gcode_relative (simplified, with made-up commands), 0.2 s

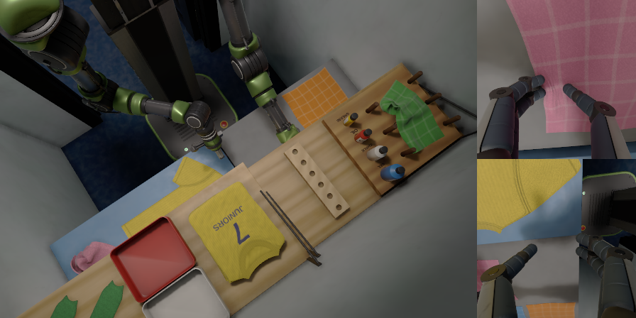R 366 -27 112, 0 0 -100, -100 1 0, 60, tips 0 -39 145, 12 38 147, -12 38 147. L 631 194 -2, -1 0 -100, 97 -24 -1, 27, tips 0 19 146, 12 -26 147, -12 -24 147. Base. Camera 664 -109 1376, -16 10 -98, 57 82 0

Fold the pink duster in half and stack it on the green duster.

T1 G91 G1 X0.0 Y0.0 Z0.0 A0.0 B0.0 C0.0 S60.2
T2 G91 G1 X0.0 Y0.0 Z0.0 A0.0 B0.0 C0.0 S9.1
T2 M100 (thumb) 0.0 -3.0 -0.7
